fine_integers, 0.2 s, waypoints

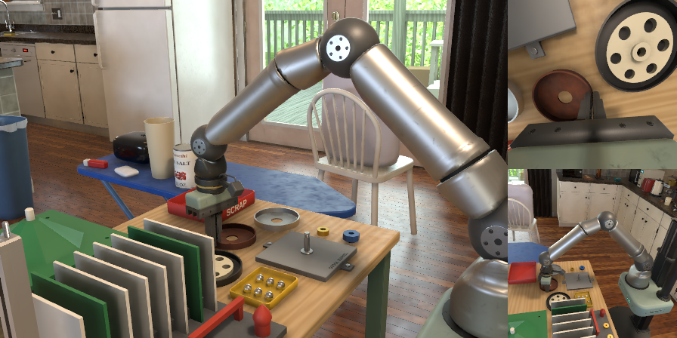R 621 -1 18, 0 0 -100, 18 98 0, 3. Base. Camera -58 817 533, 54 -78 -32, -83 -56 -2
62126,-128,1847,2806,31280,0,311,0,0,0

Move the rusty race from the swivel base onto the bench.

62137,-129,1851,2820,31275,-5,2411,-1,-6,-1
